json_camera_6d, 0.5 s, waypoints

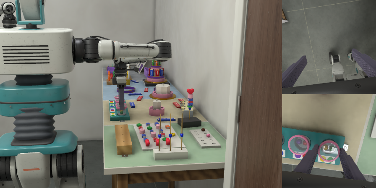R -103 65 1758, 1 97 25, 12 24 -96, 59. L -656 -172 1691, 0 97 24, 99 -3 12, 128. Base. Camera 556, 0 -97 -24
{"right": {"position": [-0.103, 0.065, 1.758], "rotation": [0.992, -0.041, 0.115, 0.122, 0.242, -0.963], "gripper": 0.059}, "left": {"position": [-0.656, -0.172, 1.691], "rotation": [-0.120, -0.242, 0.963, 0.993, -0.030, 0.117], "gripper": 0.128}, "base": [0.000, 0.000, 0.000]}

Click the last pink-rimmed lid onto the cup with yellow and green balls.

{"right": {"position": [-0.104, 0.065, 1.759], "rotation": [0.993, -0.041, 0.115, 0.122, 0.242, -0.963], "gripper": 0.053}, "left": {"position": [-0.656, -0.172, 1.691], "rotation": [-0.120, -0.242, 0.963, 0.993, -0.030, 0.116], "gripper": 0.128}, "base": [0.000, 0.000, 0.000]}
